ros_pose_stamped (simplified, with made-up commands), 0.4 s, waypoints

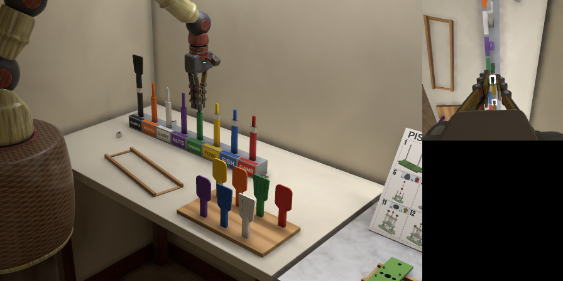R 669 -164 187, -1 -1 -100, 100 -1 -1, 14. Base. Camera -670 -1440 889, 67 61 -42, 67 -74 0
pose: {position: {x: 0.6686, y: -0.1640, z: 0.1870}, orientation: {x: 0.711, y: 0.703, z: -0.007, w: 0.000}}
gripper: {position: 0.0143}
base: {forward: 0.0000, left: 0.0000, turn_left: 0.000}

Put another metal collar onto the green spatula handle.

pose: {position: {x: 0.6681, y: -0.1646, z: 0.1722}, orientation: {x: 0.711, y: 0.703, z: -0.002, w: 0.003}}
gripper: {position: 0.0285}
